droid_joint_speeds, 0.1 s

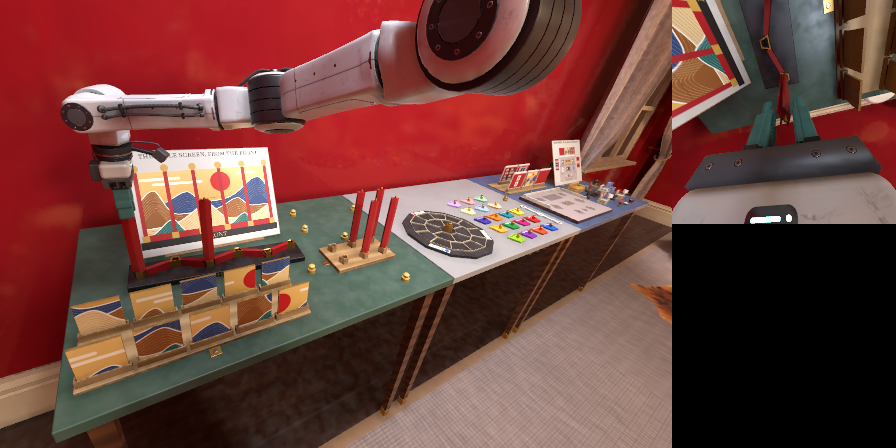R joints -6 69 -87 63 70 -83 -16, 878 343 203, 0 -1 -100, -100 8 0, 27. Torso joints 600. Base. Camera 110 303 570, 72 -51 -47, -52 -85 13

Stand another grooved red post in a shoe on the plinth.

[0.02, 0.02, 0.02, 0.04, 0.01, -0.04, 0.02, 0.72, 0.001, 0.000, 0.000, 0.00]
